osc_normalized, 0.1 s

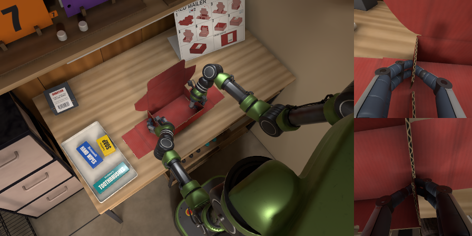R 522 -111 854, -9 -1 -100, 1 -100 1, 0, tips 0 -3 143, 12 9 146, -12 11 146. L 580 117 854, 80 1 -60, 2 -100 2, 0, tips 0 7 144, 12 -7 146, -12 -8 146. Base. Camera 121 431 2094, 30 -31 -90, -59 -80 8

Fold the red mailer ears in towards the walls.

[0.000, 0.000, 0.000, 0.000, 0.000, 0.000, 1.00, 0.000, 0.000, 0.000, 0.000, 0.000, 0.000, 0.000, 0.000, 0.000, 0.000, 0.000, 0.000, 0.000, 0.000, 0.000, 1.00, 0.000, 0.000, 0.000, 0.000, 0.000, 0.000, 0.000, 0.000, 0.000, 0.000, 0.000, 0.000]
